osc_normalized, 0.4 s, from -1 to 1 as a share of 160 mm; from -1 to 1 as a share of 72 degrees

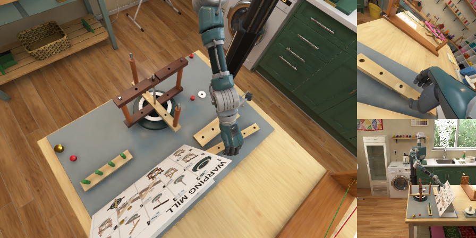R 675 -171 57, 1 0 -100, 82 57 1, 41, tips 15 19 125, 21 74 126, 4 75 125, -12 75 122, -28 77 110. Base. Camera 909 -408 726, -42 3 -91, -10 99 9

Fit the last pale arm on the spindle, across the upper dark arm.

[-0.001, -0.005, -0.107, 0.000, 0.007, -0.007, 0.15, 0.000, 0.000, 0.000, 0.000, 0.000, 0.000, 0.000, 0.000, 0.000, 0.000, 0.000, 0.000, 0.000, 0.000, 0.000, 0.000, 0.000, 0.000]
